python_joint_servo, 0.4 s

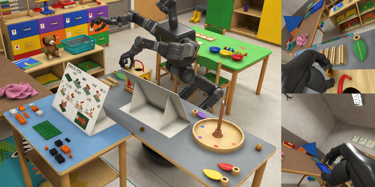R joints 138 85 -111 137 21 -70 79, 514 -374 1071, 73 -22 -64, 61 -19 77, 26, tips 15 26 124, 24 67 126, 6 67 126, -10 41 66, -21 40 60. L joints 123 38 -103 123 79 -54 47, 439 29 907, 0 0 -100, -70 71 0, 26, tips 14 -27 124, 24 -68 125, 6 -67 125, -10 -42 57, -22 -41 52. Torso joints 172. Base. Camera 1268 1744 1812, -41 -76 -51, -88 47 2
right.servo_j([2.402, 1.483, -1.931, 2.384, 0.364, -1.221, 1.385])
right.gripper.move(0.026)
right.move_thumb(0.015, 0.026, 0.124)
right.move_index(0.024, 0.067, 0.126)
right.move_middle(0.006, 0.067, 0.126)
right.move_ring(-0.010, 0.041, 0.066)
right.move_little(-0.021, 0.040, 0.060)
left.servo_j([2.144, 0.658, -1.798, 2.143, 1.380, -0.935, 0.820])
left.gripper.move(0.026)
left.move_thumb(0.014, -0.027, 0.124)
left.move_index(0.024, -0.068, 0.125)
left.move_middle(0.006, -0.067, 0.125)
left.move_ring(-0.010, -0.042, 0.057)
left.move_little(-0.022, -0.041, 0.052)
torso.move(0.172)
base.move(0.000, 0.000, 0.000)

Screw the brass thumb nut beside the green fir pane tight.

right.servo_j([2.403, 1.483, -1.930, 2.383, 0.365, -1.220, 1.385])
right.move_thumb(0.015, 0.026, 0.125)
right.move_little(-0.022, 0.039, 0.059)
left.servo_j([2.222, 0.414, -1.821, 2.157, 1.261, -1.400, 1.790])
left.move_middle(0.005, -0.067, 0.124)
left.move_ring(-0.010, -0.041, 0.060)
left.move_little(-0.021, -0.041, 0.053)
